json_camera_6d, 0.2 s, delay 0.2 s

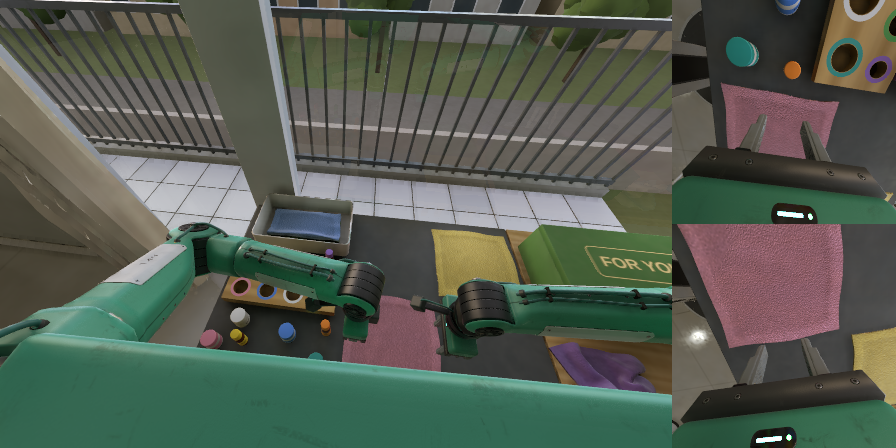R 246 266 578, -1 61 79, 15 -78 60, 50. L 45 242 594, 0 62 78, 16 -77 61, 50. Base. Head 5 52. Camera 723, 0 -61 -79
{"right": {"position": [0.246, 0.266, 0.578], "rotation": [-0.988, -0.124, 0.087, 0.152, -0.784, 0.603], "gripper": 0.050}, "left": {"position": [0.045, 0.242, 0.594], "rotation": [-0.987, -0.124, 0.099, 0.159, -0.774, 0.613], "gripper": 0.050}, "base": [0.000, 0.000, 0.000], "head": [0.088, 0.908]}

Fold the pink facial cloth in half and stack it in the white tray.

{"right": {"position": [0.246, 0.290, 0.604], "rotation": [-0.988, -0.123, 0.088, 0.151, -0.783, 0.603], "gripper": 0.050}, "left": {"position": [0.045, 0.267, 0.621], "rotation": [-0.987, -0.123, 0.101, 0.159, -0.773, 0.615], "gripper": 0.050}, "base": [0.000, 0.000, 0.000], "head": [0.088, 0.908]}
